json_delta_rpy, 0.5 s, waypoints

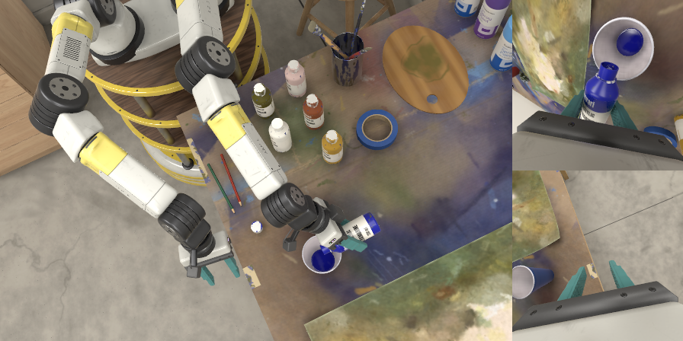R 831 -116 164, 34 2 -94, -14 -99 -7, 52. L 878 205 151, 30 48 -82, -94 0 -35, 53. Camera 1140 37 1517, -36 2 -93, 40 91 -14

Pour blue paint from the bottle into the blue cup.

{"right": {"position": {"x": 0.1, "y": 0.0, "z": 0.0}}, "left": {"position": {"x": -0.3, "y": -0.2, "z": 2.5}, "rotation": {"roll": 2.6, "pitch": 0.2, "yaw": 0.0}, "grip": 0.44}}
